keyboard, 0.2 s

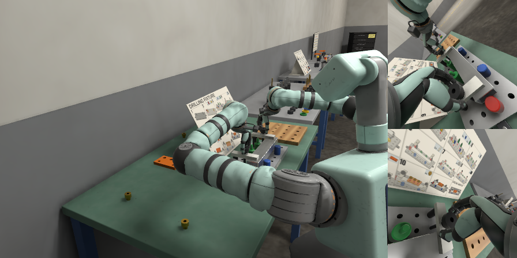R 307 470 1235, 1 100 -1, -24 1 97, 42, tips 12 12 104, 20 67 105, 6 67 105. L 186 469 1031, -1 100 -1, -43 -1 -90, 42, tips 13 -13 105, 20 -67 106, 5 -67 105. Base. Camera 589, -1 34 94, 100 4 0

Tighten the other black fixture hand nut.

R> w1 q26 L> d1 f1 q26 index 0 2 0
